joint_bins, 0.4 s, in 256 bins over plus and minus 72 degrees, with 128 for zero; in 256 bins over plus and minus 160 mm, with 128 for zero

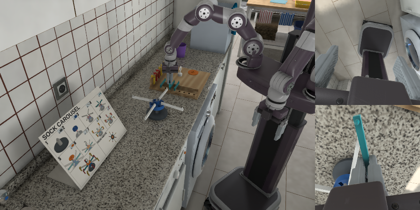R joints 51 39 28 82 0 31 75, 331 -523 156, -1 0 -100, -81 59 1, 8. L joints -6 14 17 117 0 32 6, 384 156 280, 0 0 -100, 0 -100 0, 94. Torso joints 919. Base. Camera 1200 506 971, -48 -64 -59, -80 60 0

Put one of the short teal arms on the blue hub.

112 150 115 101 128 146 117 0 128 128 128 128 128 128 128 255 128 128 128 128
